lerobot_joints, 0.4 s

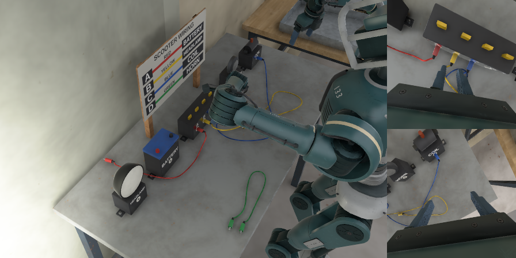R joints 132 88 -118 123 -91 94 -125, 370 -400 221, 20 -8 -98, -36 -93 0, 88. L joints 103 13 -120 94 -99 62 -85, 508 40 75, 32 6 -95, 17 -98 0, 26. Torso joints 425. Base. Camera 35 968 1133, 36 -58 -73, -85 -52 0
{"right_j1.pos": 132.0, "right_j2.pos": 87.9, "right_j3.pos": -117.6, "right_j4.pos": 122.8, "right_j5.pos": -91.2, "right_j6.pos": 94.3, "right_j7.pos": -125.1, "right_grip.pos": 80, "left_j1.pos": 102.8, "left_j2.pos": 12.9, "left_j3.pos": -120.5, "left_j4.pos": 93.7, "left_j5.pos": -99.3, "left_j6.pos": 62.1, "left_j7.pos": -85.4, "left_grip.pos": 23, "t1.pos": 425.0, "forward.pos": 0.0, "left.pos": 0.0, "turn_left.pos": 0.0}

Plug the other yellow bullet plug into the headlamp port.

{"right_j1.pos": 132.0, "right_j2.pos": 87.9, "right_j3.pos": -117.6, "right_j4.pos": 122.7, "right_j5.pos": -91.2, "right_j6.pos": 94.3, "right_j7.pos": -125.2, "right_grip.pos": 80, "left_j1.pos": 104.4, "left_j2.pos": 8.3, "left_j3.pos": -119.2, "left_j4.pos": 96.3, "left_j5.pos": -98.0, "left_j6.pos": 70.0, "left_j7.pos": -63.6, "left_grip.pos": 23, "t1.pos": 425.0, "forward.pos": 0.0, "left.pos": 0.0, "turn_left.pos": 0.0}
